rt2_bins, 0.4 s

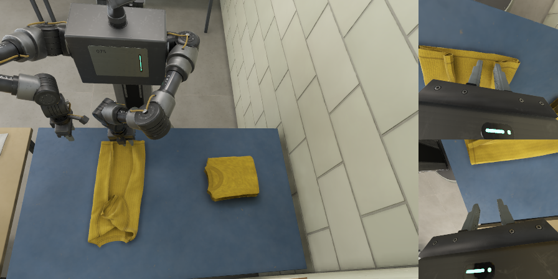R 352 -205 981, 0 0 -100, 100 8 0, 39. L 321 3 826, 0 17 -98, 0 98 17, 26. Base. Camera 926 159 2075, -44 17 -88, 7 99 15

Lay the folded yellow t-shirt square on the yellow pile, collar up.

0 128 128 128 128 128 128 165 129 118 128 112 127 128 195 128 128 128
